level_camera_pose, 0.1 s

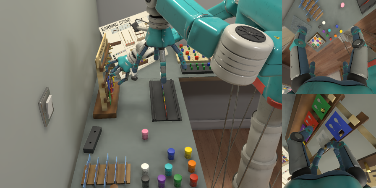R -158 633 1174, -77 63 10, -63 -77 10, 72, tips 0 -58 123, 1 0 118, 0 28 123, -30 0 123. L 43 384 747, 0 100 0, -9 0 100, 126, tips 0 73 123, 73 0 123, 0 -73 123, -73 0 123. Base. Camera 812, -2 54 84, 100 3 0
R460658544423563510437423510072t500500500i500500500m500500500r500500500 L511596437500600500491500600126t500500500i500500500m500500500r500500500 B500500500

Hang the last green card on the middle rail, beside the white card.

R460658543422561511439421509072
